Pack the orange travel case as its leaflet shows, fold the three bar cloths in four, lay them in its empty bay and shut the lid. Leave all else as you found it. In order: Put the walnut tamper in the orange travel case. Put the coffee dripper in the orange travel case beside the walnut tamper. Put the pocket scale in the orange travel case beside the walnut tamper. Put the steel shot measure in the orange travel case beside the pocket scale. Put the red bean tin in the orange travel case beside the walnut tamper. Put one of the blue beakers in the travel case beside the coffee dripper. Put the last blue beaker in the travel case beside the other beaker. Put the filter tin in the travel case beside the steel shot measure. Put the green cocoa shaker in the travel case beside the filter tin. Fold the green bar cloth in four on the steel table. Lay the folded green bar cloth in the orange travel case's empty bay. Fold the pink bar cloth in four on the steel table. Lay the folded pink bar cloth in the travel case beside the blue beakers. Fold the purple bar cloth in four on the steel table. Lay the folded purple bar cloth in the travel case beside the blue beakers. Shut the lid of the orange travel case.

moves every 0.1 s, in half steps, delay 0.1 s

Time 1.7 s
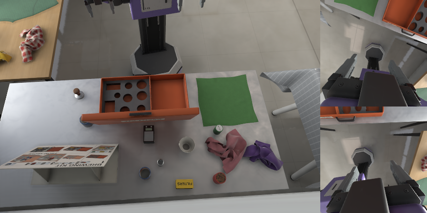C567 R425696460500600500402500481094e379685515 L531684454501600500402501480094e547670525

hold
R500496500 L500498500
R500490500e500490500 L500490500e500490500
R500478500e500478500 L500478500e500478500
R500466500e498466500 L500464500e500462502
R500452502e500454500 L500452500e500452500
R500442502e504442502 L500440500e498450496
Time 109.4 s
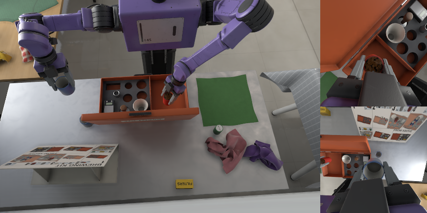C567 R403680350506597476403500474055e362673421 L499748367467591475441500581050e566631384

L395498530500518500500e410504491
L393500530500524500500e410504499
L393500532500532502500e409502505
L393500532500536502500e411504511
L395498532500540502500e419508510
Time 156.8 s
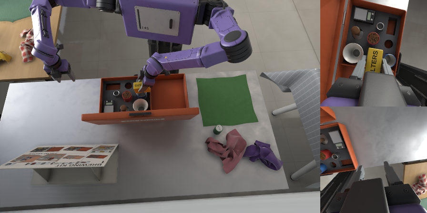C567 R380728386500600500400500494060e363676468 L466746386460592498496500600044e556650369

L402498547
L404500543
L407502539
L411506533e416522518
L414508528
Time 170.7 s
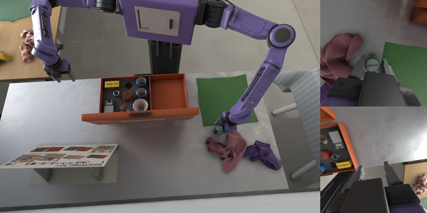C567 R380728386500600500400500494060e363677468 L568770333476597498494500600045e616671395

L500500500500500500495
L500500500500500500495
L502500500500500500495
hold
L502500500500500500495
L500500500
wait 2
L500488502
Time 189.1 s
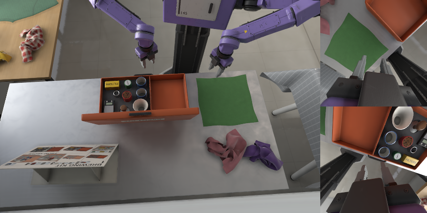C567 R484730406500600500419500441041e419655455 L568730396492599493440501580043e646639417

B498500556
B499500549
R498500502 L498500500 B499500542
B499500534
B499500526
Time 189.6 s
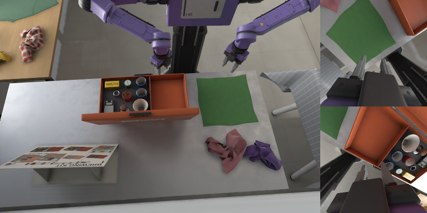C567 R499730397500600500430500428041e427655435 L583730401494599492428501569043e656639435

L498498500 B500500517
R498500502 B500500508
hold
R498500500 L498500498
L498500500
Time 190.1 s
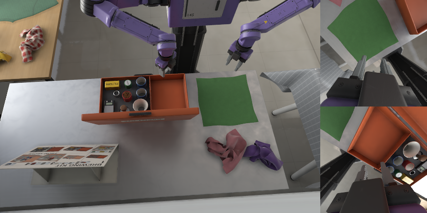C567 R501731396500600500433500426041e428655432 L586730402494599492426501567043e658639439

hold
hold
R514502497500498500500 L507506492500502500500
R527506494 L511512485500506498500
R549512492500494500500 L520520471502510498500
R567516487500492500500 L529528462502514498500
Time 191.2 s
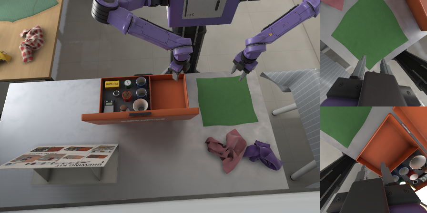C567 R522735392499600500439500421041e450650413 L595739390495600495437501577043e660648434

R613530470498484498500e607516440 L549550432502524496497
R603536460498484498500e598528447 L549550434500524496500
R592540449498482498500e592542453 L549550434500524496500
R579548436500480498500 L551550434500524496500
R568552425500478500500 L549550432502522494500
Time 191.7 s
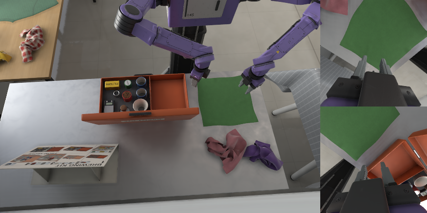C567 R544742385499600500449500414041e471656402 L605750377497600498451500587040e660656429

R557558414498476500500 L547550433502522496500
R551562410498476500500e568572477 L543548435502520496500e484544471
R543564407498478498500e562576483 L539548437500516496500
R537564409498480498500e563580487 L533548440500512498500
R529564410498482498500e563576493 L525546442500508498500
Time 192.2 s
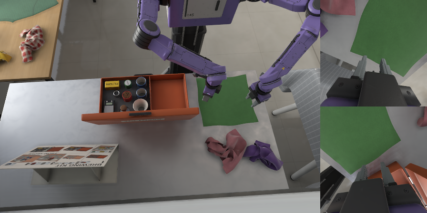C567 R556754368500600501463501407041e486670397 L615760363499600500464500593040e656665423

R521564415498486500500 L518546445500506500500
R514560423498490500500 L512544451
R507558434498494500500 L509544459
R502554446 L506540468
R499552458 L504538478
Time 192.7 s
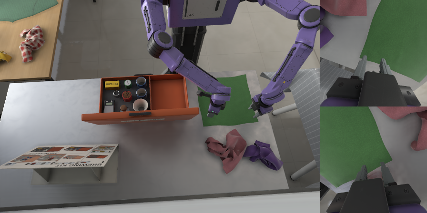C567 R561767352500600501471501404041e498684398 L618769353499600501468499595040e651672417

R496544470 L503532486
R498538480 L500528494
R497528490 L500522498
R498520494 L500514500
R498512500 L500508500
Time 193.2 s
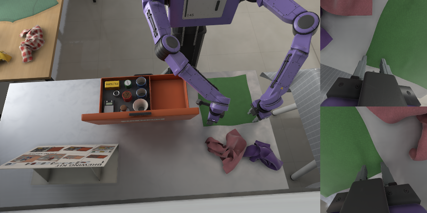C567 R561775347500600500471500404041e503690400 L619776350499600500467499595040e648676415

hold
hold
hold
hold
R500500498 L500502502
R500504500 L500504502
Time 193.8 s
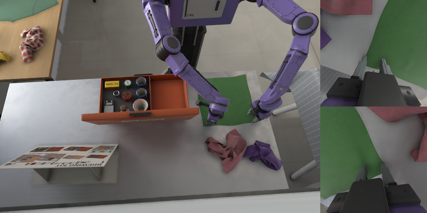C567 R561776347500600500471500404041e504690400 L619776351499600500467500595040e648676415

R500506500 L500506502
R500508500 L500508500
R500508500 L500508500
R500508500 L500508500
R500506502500500500494 L500508500500500498495
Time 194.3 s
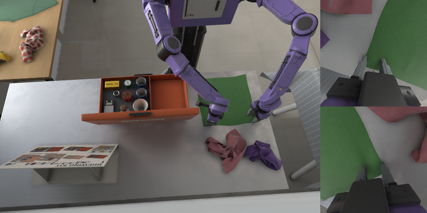C567 R561778347500600500471500404041e504691401 L619778351499600500467500595040e648677415

R502504504 L498508504
R502506506500500500495 L498508506500500500495
R502506506 L497506508
R502506506500500500494 L499506508500500500495
R503506508 L499506508
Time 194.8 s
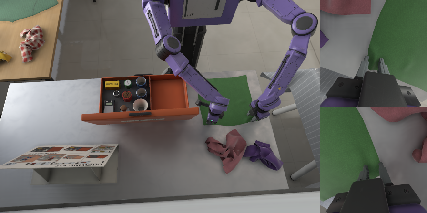C567 R561778348500600499471499404025e504691401 L618778352500600500467500595025e648677415

R503506508502500500495 L499506508500500500495
R503506508 L499508508
R501506508502500500494 L499508508502500500496
R503506508 L497508508502500500500
R501506508500500500494 L497508508502500500495
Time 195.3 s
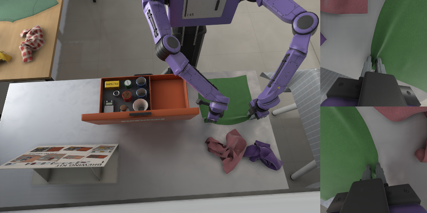C567 R561778349500600500471500404016e503690400 L618778353500600500467500595016e648676415

R503506508 L497506510
R501508508502500500496 L499508510500500500497
R503506508 L499506510
R501506508502500500495 L499506508500500500495
R503506510502500500495 L499508508
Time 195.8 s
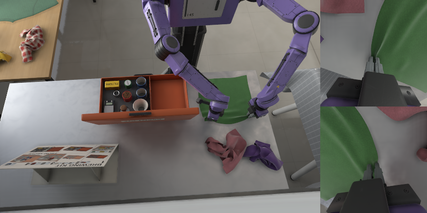C567 R562778351500600500471500404008e503690400 L617778355500600499468501595003e649675416

R501508508 L500506506
hold
hold
L502508502
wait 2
R500502504500498500500 L502502504
R500494506500496500500 L501494508500502500500
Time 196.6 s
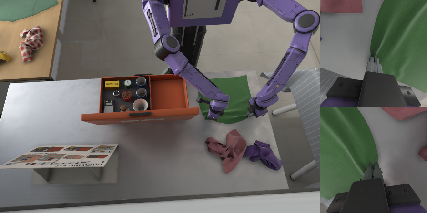C567 R562778352500600500471500404008e502689400 L617778355500600499467501595003e649675416

R499484510498494500500 L501484510
R497472514498494500500 L501472514498504500500
R496460520498492500500 L501458518498506500500
R496452524496492500500 L500450524496508500500
R498448526496490500500 L500446526496508500500
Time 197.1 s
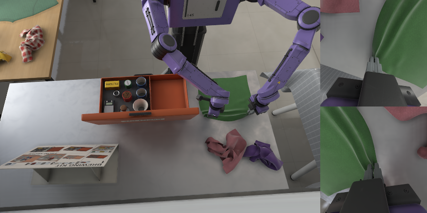C567 R562772355500600498476498403008e498683398 L617772358500600498470502596003e653670419

R498448528496490500500 L500448528496508500500
R498450532496490500500e468460496 L500450530496508500500
R497452534496490500500 L498452532496508500500e530472532
R497454538496490502500 L497454536496508500500e531478534
R497456540494490502500 L497456540496508500500
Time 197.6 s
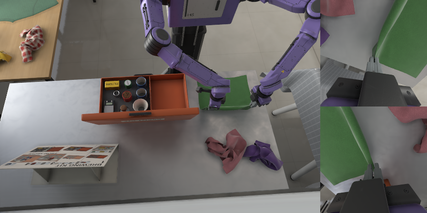C567 R561762361501600494483495402008e491674397 L617762364500600495476505597003e659663425

R499458542494490502500 L499458542496508500500
R499462542496490500500 L499462544494508500500
R499468540496490500500 L499466542496508500500
R497472536498492500500 L497472536496506500500
R498478528498492502500 L498478528498504498500
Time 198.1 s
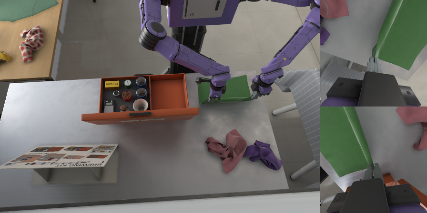C567 R561754369501600491489491401008e487666398 L616754373500600491481509598003e665659433

R498486522 L498486520498504498500
R499492514 L499492512
L500496506
hold
hold
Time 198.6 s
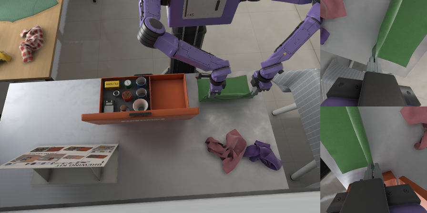C567 R561752372500600490492490401008e486664398 L616752376501600490483510598003e666658435

hold
hold
R500500506498498500500 L500500506
R499498512 L499498514498502500500
R498498524496496500500 L498498524
R500498532496496500500 L500498532496504500500
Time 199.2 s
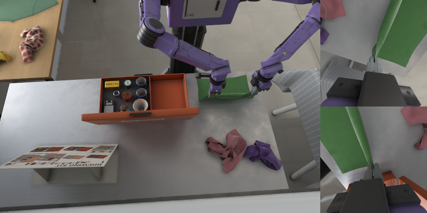C567 R560752373501599489493489401008e486663399 L616752377501599490483510598003e667658437

R499500544496494500500e492492501 L499502542496506500500e524510530
R500504550496492500500 L498504550494508500500
R500510554496490502500 L498510554494508500500
R500516554494490502500 L498514554494508498500
R498520554494490502500 L498520552494508498500
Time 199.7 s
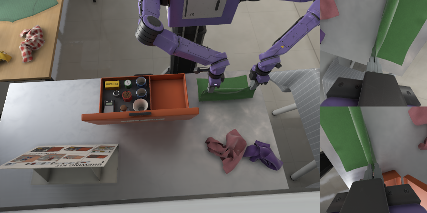C567 R560753382501599486498486401008e485660399 L616753386500599486487514598003e672660444

R498526552496490502500 L498526550496508498500
R496530550496490502500e508506499 L498530550496508498500
R498534548496488502500e510514497 L498534548496508498500
R498536546496488502500 L498536546494508500500
R498538546496490502500 L499538544494508500500
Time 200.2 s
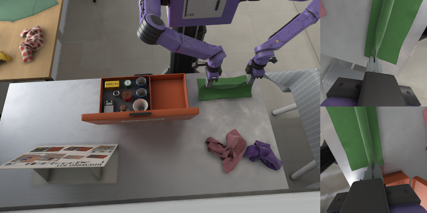C567 R560759393501598483505482402008e487661399 L615759396501599483493517598003e675664448

R497540542494490502500 L499540544494508500500
R499542542494490502500 L499542542494508498500
R497546538494488502500 L499546538494510498500e506528506
R497546534494488504500 L499546534494510498500e506526504
R498544528494488504500 L498544528494508498500e504526500
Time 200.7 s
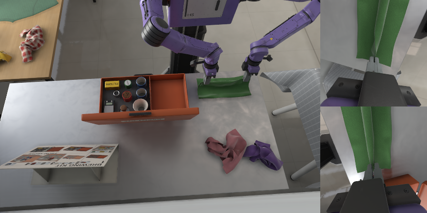C567 R559767401502598478513478403008e493664399 L615767404501598479500521598003e677669451

R500538524494490502500 L498538524494508498500e500520496
R501530518496492502500 L499530518
R499522512 L499522514496506498500
R500512506498496500500 L499514508
hold
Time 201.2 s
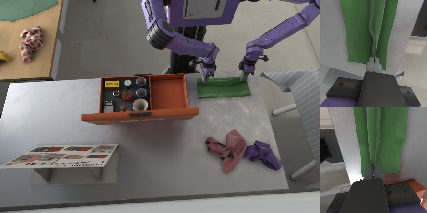C567 R559774405502597475519476405008e496668399 L614774409501597476504524597003e676672450

hold
hold
hold
R498502502500500500507 L500500500500500500512
R498502504500500500513 L500500502500500500519
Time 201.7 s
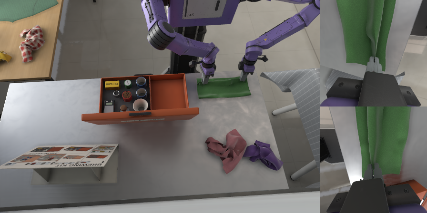C567 R559775405502597475520475405015e496668399 L614775409501597475505525597015e676672449

R499502508502500500500 L500502506502500500500
R499502510504500500504 L499502512504500500503
R499504516508500501500 L499504516508500501500
R498504520512500501500 L500504520512500501500
R498504526516500501500e488512497 L500504526516500501500
